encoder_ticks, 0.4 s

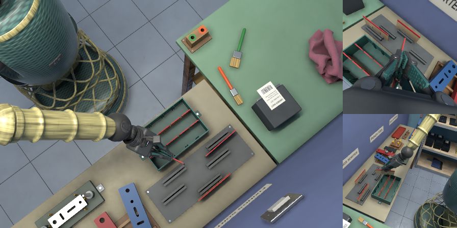R joints 150 8 30 122 66 22 107, 725 10 158, 63 18 -76, 27 -96 -1, 2. Torso joints 583. Camera 813 -39 1343, -13 14 -98, 75 67 -1
3753,2137,2390,3436,2800,2301,3270,2,583

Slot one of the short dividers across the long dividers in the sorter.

3783,2036,2415,3422,3064,2374,3281,0,584
